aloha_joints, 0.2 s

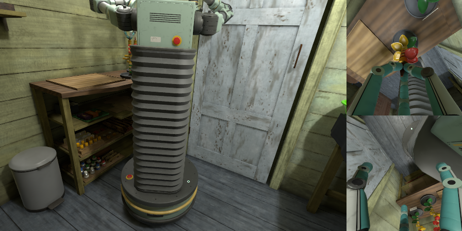R joints 103 27 -49 140 -98 139 162, 239 -138 1171, 0 0 -100, 0 100 0, 142, tips 0 -82 147, 71 41 147, -71 41 147. L joints 113 48 -98 88 -121 126 -42, 518 325 1118, -1 3 -100, 79 -61 -3, 6, tips 0 7 147, 11 -7 146, -12 -7 146. Torso joints 382. Base. Camera -1017 -82 1117, 92 1 -39, 4 -100 6
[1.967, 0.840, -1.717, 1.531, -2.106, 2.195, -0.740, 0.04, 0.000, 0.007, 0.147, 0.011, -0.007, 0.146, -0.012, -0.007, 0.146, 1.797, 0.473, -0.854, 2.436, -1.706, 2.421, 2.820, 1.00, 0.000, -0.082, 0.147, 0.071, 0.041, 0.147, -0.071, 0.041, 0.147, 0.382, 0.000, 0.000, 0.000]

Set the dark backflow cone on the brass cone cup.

[1.970, 0.843, -1.720, 1.530, -2.106, 2.197, -0.745, 0.00, 0.000, 0.002, 0.145, 0.004, -0.003, 0.142, -0.001, -0.002, 0.141, 1.798, 0.471, -0.853, 2.436, -1.705, 2.421, 2.822, 1.00, 0.000, -0.082, 0.147, 0.071, 0.041, 0.147, -0.071, 0.041, 0.147, 0.382, 0.000, 0.000, 0.000]
